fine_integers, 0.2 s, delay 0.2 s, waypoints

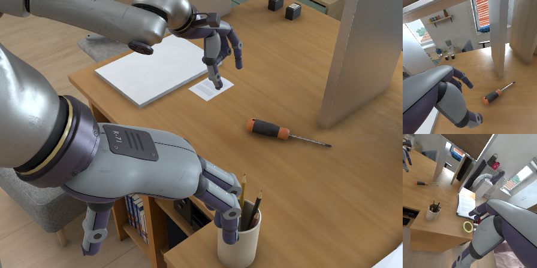R 370 -343 1238, 0 0 -100, 99 -12 0, 106, tips 16 -12 136, 28 115 137, 6 116 138, -18 116 134. L 690 95 1041, 18 -26 -95, -81 -59 1, 37, tips 17 -11 137, 26 -91 138, 5 -37 98, -11 -30 88. Camera 296 -598 1606, 32 66 -68, 90 -44 0
37041,-34266,123833,23485,20843,-2,10560,1642,-1216,13572,2838,11470,13733,550,11575,13786,-1762,11578,13387,68996,9527,104104,26335,-13386,4231,3651,1676,-1098,13711,2615,-9140,13811,550,-3659,9846,-1086,-3019,8763

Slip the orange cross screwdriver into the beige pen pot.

37026,-34242,123791,23499,20855,9,10560,1639,-1214,13573,2838,11469,13733,550,11575,13786,-1762,11577,13388,74901,8284,98220,27328,-9580,5600,3685,1675,-1058,13710,2661,-9171,13813,550,-3667,9865,-1088,-3024,8782
